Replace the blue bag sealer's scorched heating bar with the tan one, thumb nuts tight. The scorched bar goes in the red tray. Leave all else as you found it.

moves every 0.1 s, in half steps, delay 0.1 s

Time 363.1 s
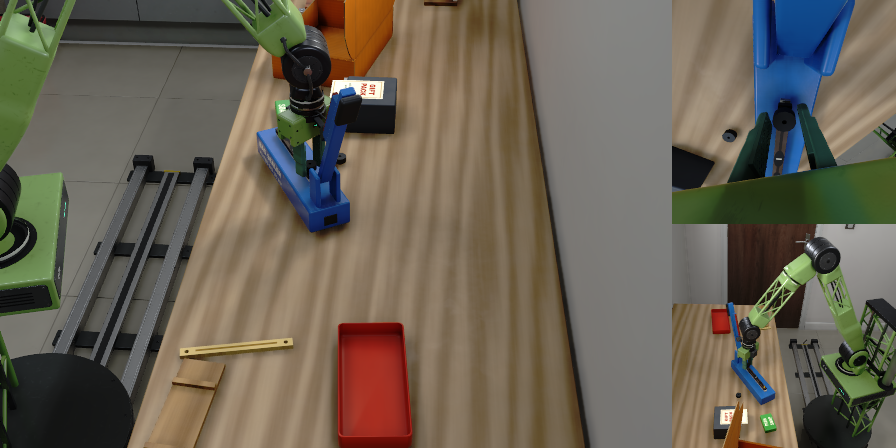C538 R484758611500600499423500436034e410607603

R500500500502580499500
R500500500500578500500
R500500500500578500500
R500500500500580500500
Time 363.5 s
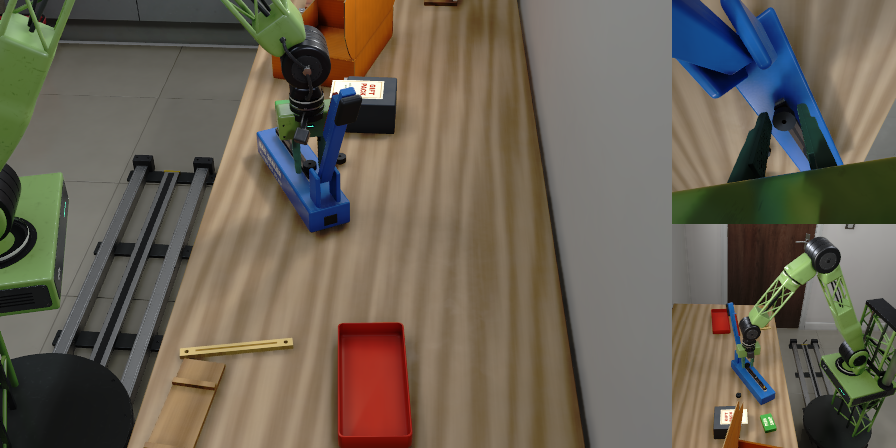C538 R484758611501600500401501484034e409607603

R499500498500580500500
R500502500500578500500
R500500500500578500500
R500500500500580500500
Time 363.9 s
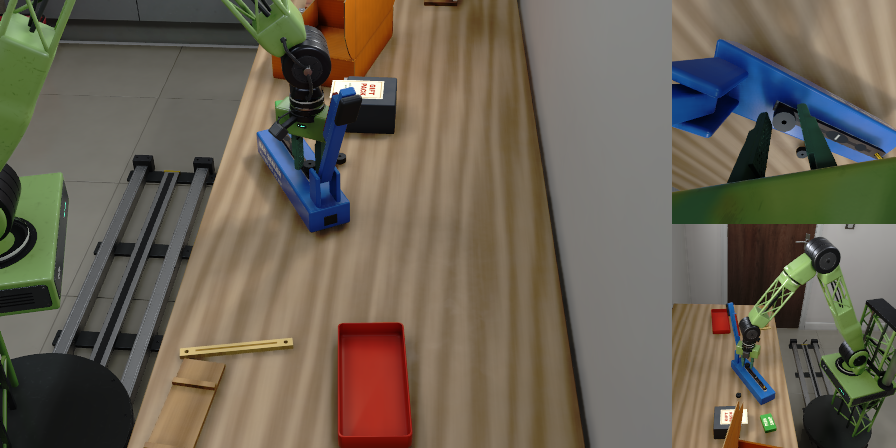C538 R484759611500600499413500549034e410607603

R500500500500580500500
R500500500500578500500
R500500500500564500500
R500500500500532500500
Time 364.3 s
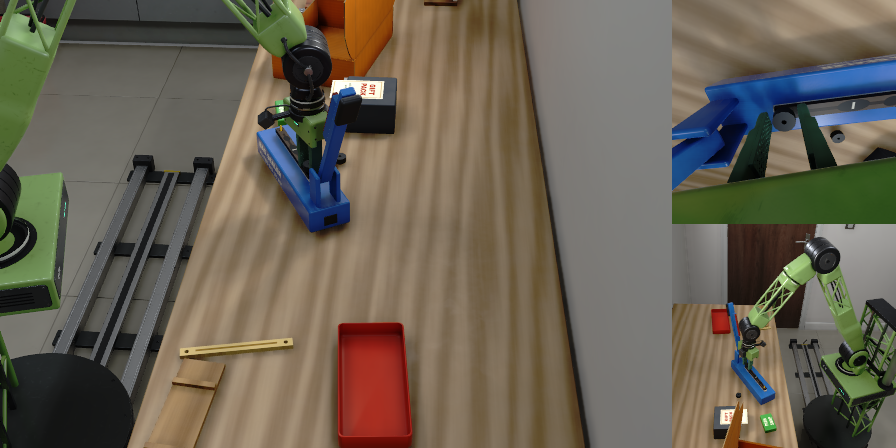C538 R484759611500600499457500590034e410607603

R500500500500508500500
hold
R500500500500500500482
hold
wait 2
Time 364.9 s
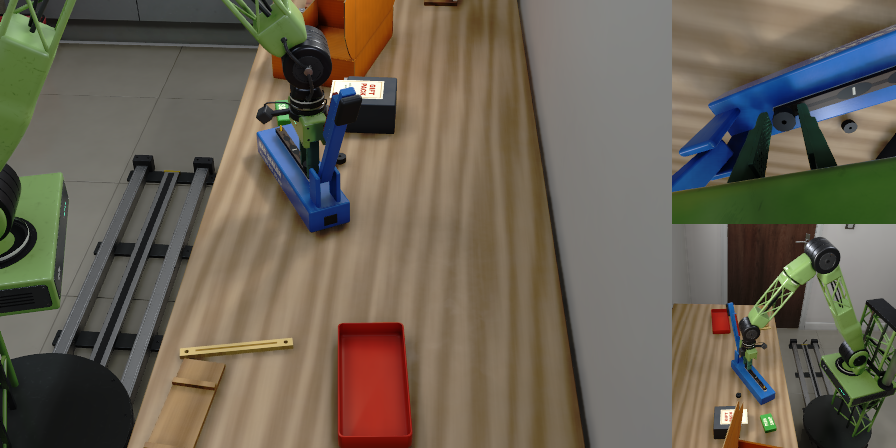C538 R484758611500600500470500596034e410607603

hold
hold
hold
hold
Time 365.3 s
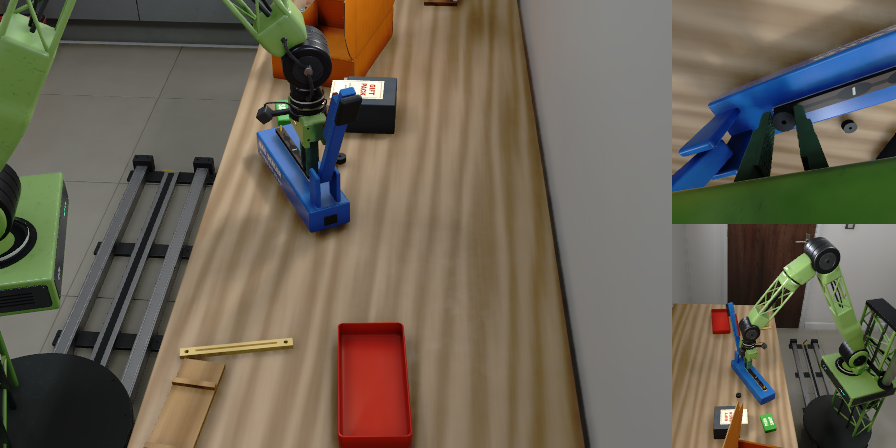C538 R484759611500600500470500595025e410607603

hold
hold
R500500500500484500500
R500500500500452500500
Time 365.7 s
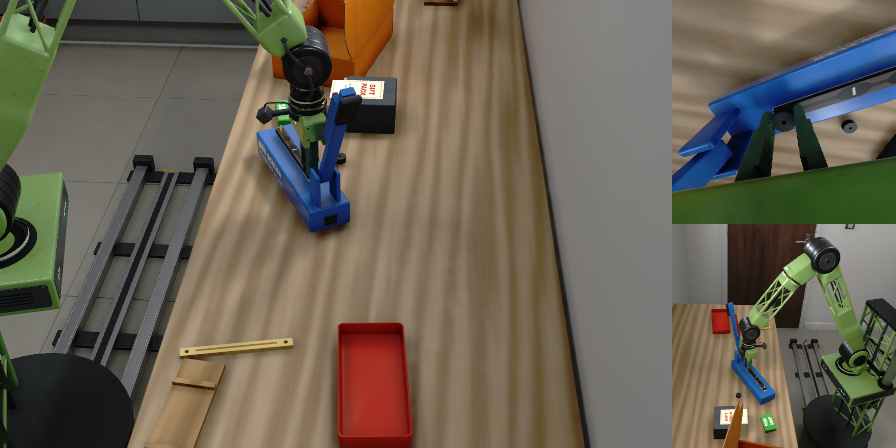C538 R484759611500600500470500595025e410607603

R500500500500430500500
R500500500500422500500
R500500500500420500500
R500500500500420500500
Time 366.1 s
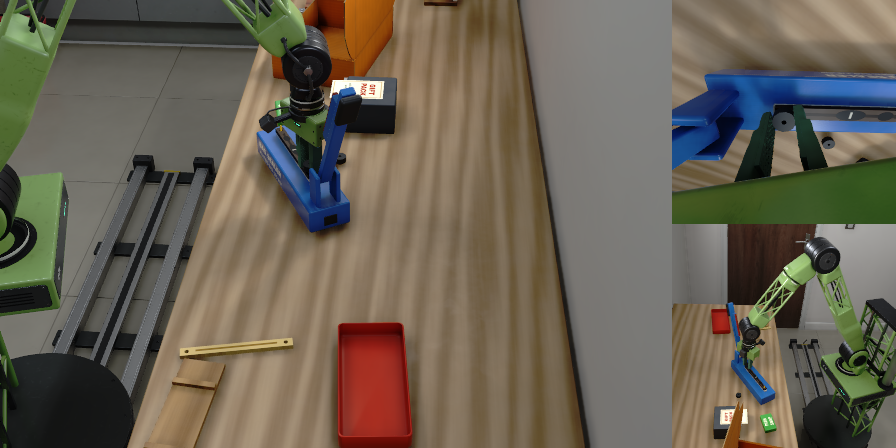C538 R484759611500600499431500572025e410607603

R500500500500422500500
R500500500500422500500
R500500500500420500500
R500500500500420500500
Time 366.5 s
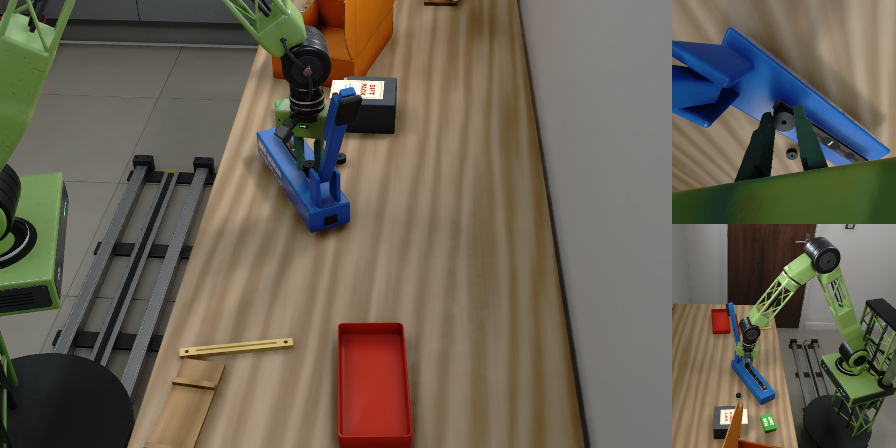C538 R484759611500600500404500528025e410607603

R500500500500422500500
R500500500500422500500
R500500500500420500500
R500500500500420500500
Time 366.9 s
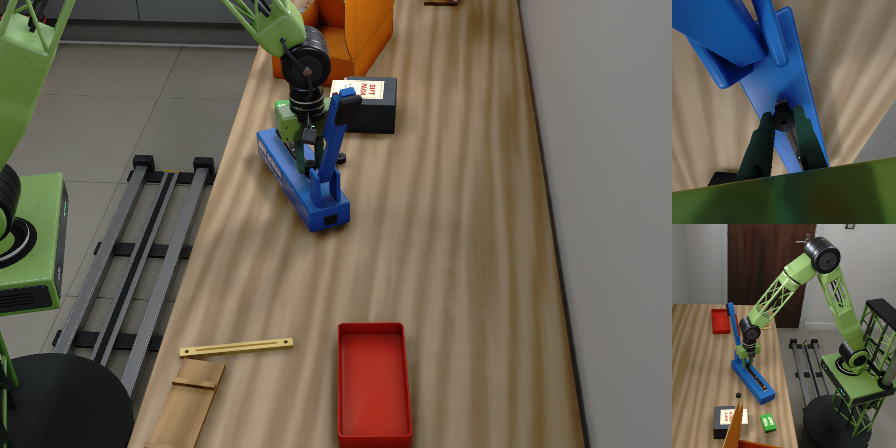C538 R484759611501600500408500461025e410607603

R500500500500420500500
R500500500500422500500
R500500500500422500500
R500500500500420500500
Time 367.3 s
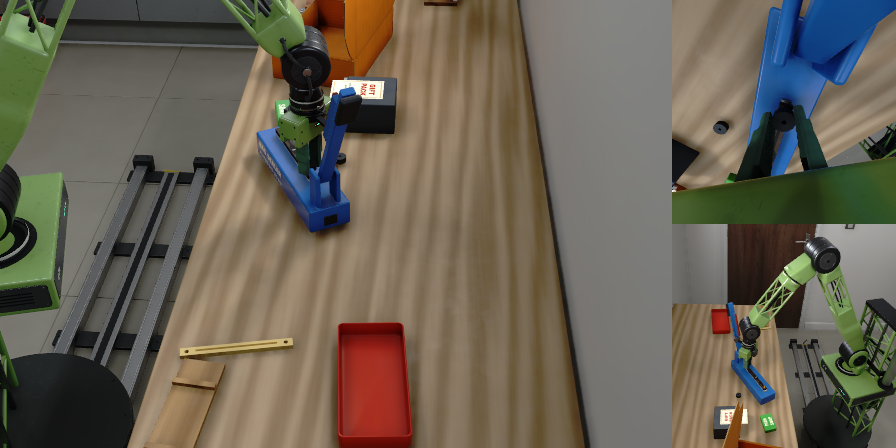C538 R484758611501600500446500416025e409607603

R500500500500420500500
R500500500500420500500
R500498500500422500500
R500498500500422500500
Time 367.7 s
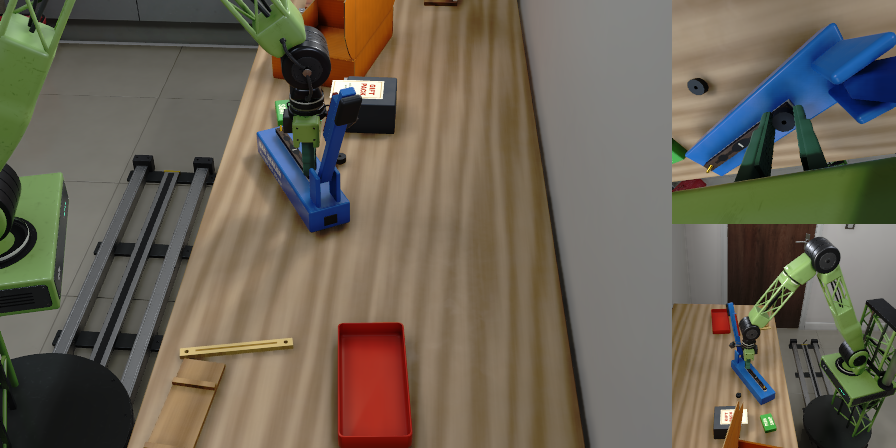C538 R484758611500600500504500400025e410607603

R500498500500420500500
R500498500500420500500
R500496500500420500500
R500496500500422500500
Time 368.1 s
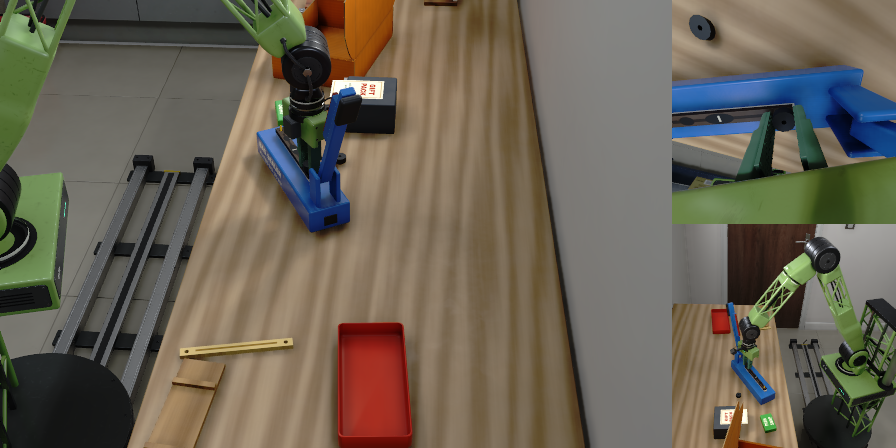C538 R484758611500600501560500420025e410607603

R500496500500422500500
R500494500500420500500
R500494500500422500500
R500494500500448500500
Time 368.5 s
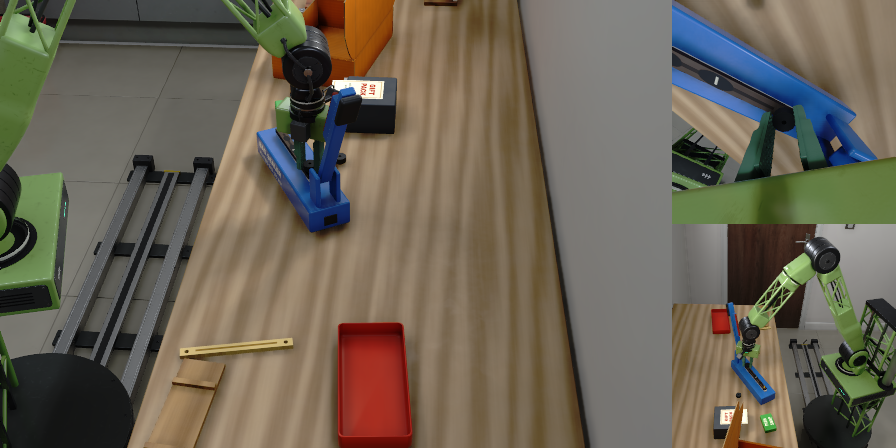C538 R484758611500600500595500468025e410607603

R500494500500480500500
hold
hold
R500494500500500500510
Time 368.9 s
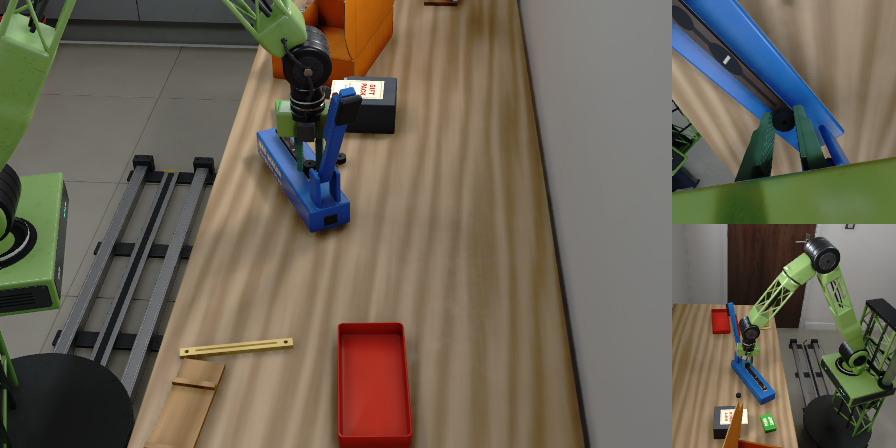C538 R484758611500600500600500491025e410607603

hold
hold
hold
R500502500500512500500
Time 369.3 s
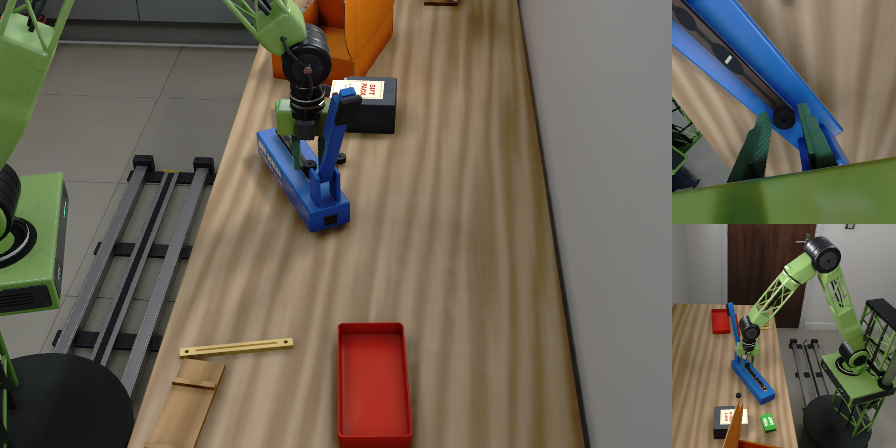C538 R484758611500600500600500491035e409607603

R500500500500544500500
R500500500500570500500
R500500500500578500500
R500502500500578500500
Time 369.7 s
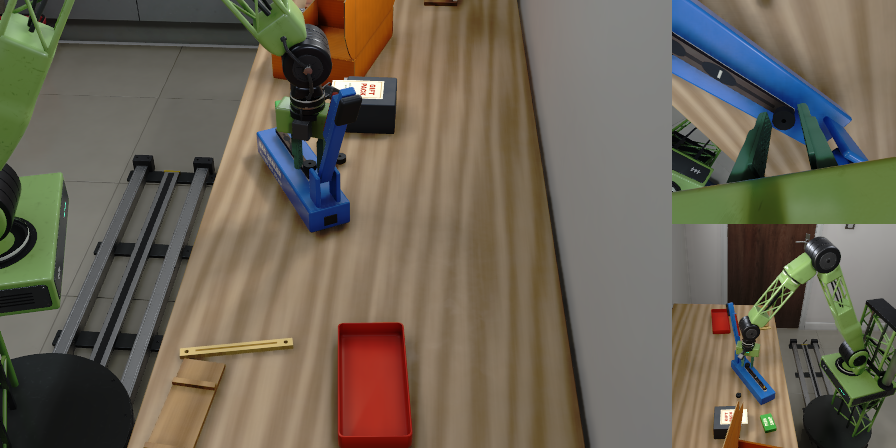C538 R484758611500600500593500463035e409607603

R500502500500580500500
R500500500500580500500
R500500500500578500500
R500500500500578500500
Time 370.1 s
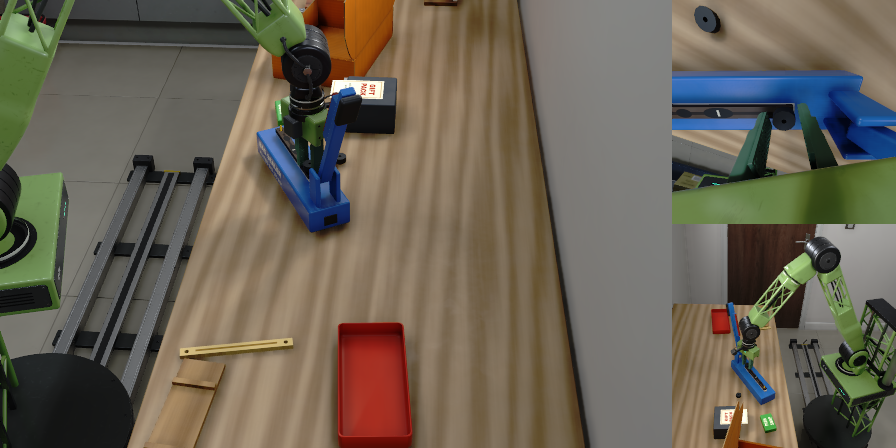C538 R484758611500600500555500416035e409607603

R500500500500580500500
R500500500500580500500
R500500500500578500500
R500500500500578500500
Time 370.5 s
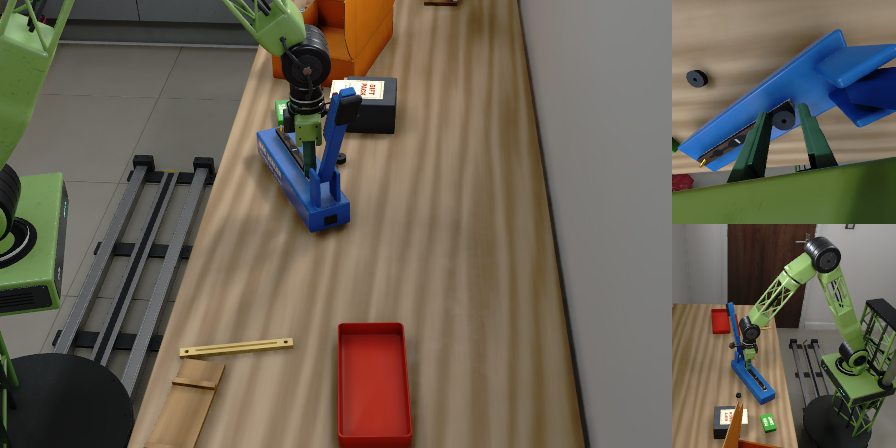C538 R484758611500600500498500400035e409607603

R500500500500580500500
R500502500500580500500
R500502500500578500500
R500500500500578500500
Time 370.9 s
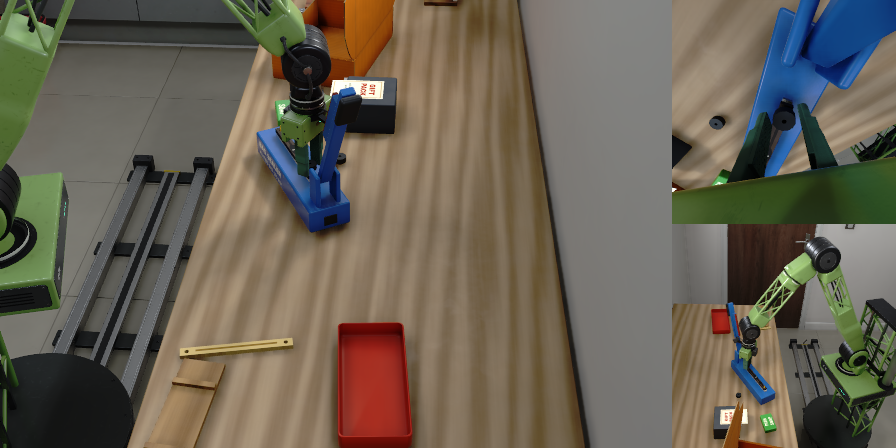C538 R484758611500600500441500419035e409607603

R500500500500580500500
R500500500500580500500
R500500500500578500500
R500500500500578500500
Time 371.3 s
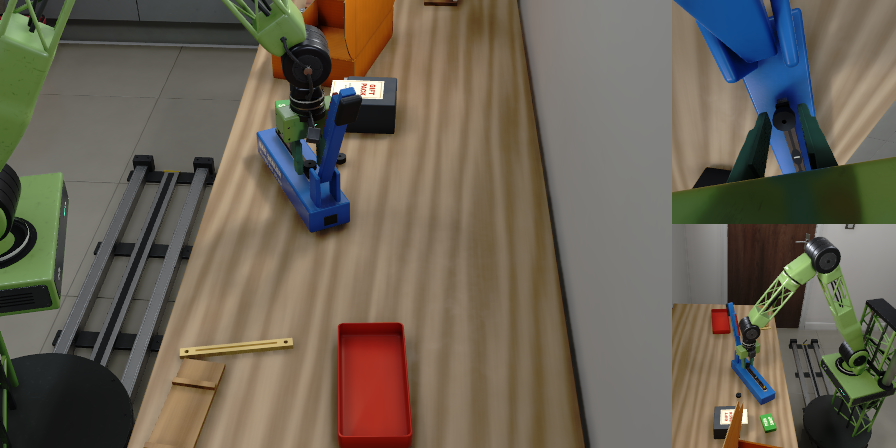C538 R484758611500600500406500467035e409607603

R500500500500580500500
R500502500500580500500
R500500500500578500500
R500500500500578500500
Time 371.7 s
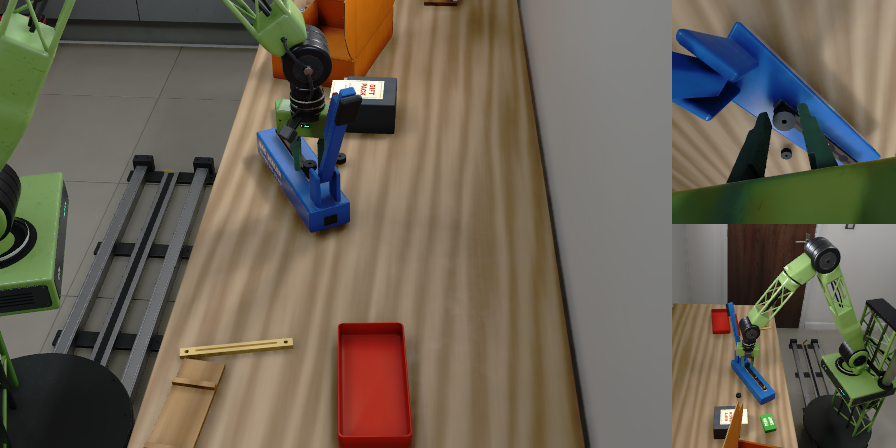C538 R484758611500600500403500526035e410607603

R500500500500580500500
R500502500500580500500
R500500500500578500500
R498500501500578500500
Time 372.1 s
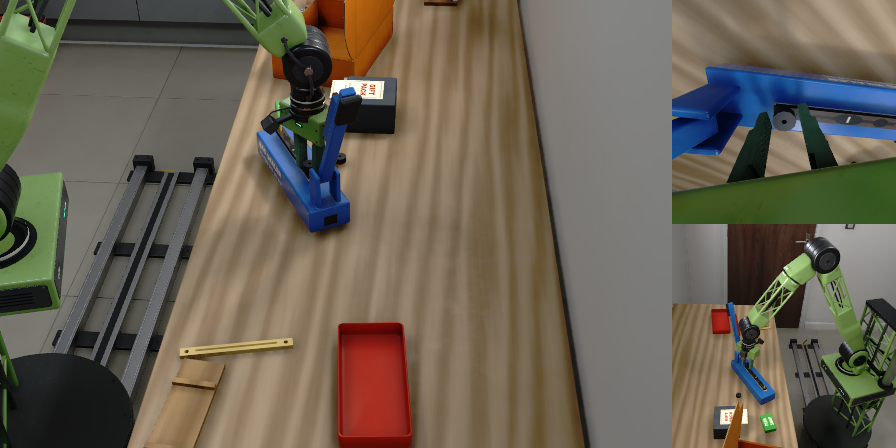C538 R484758611500600500435500576035e410607603

R500500500500556500500
R500500500
R500500500500504500500
R500500500500500500481
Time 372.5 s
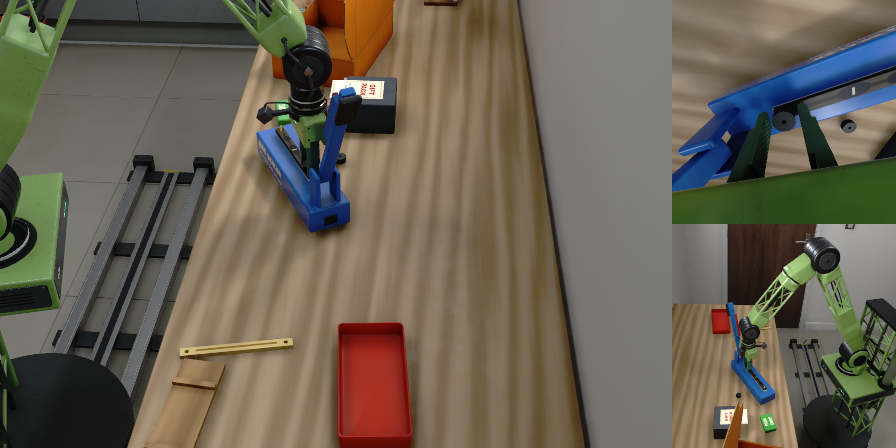C538 R484758611500600500470500595035e410607603

hold
hold
hold
hold
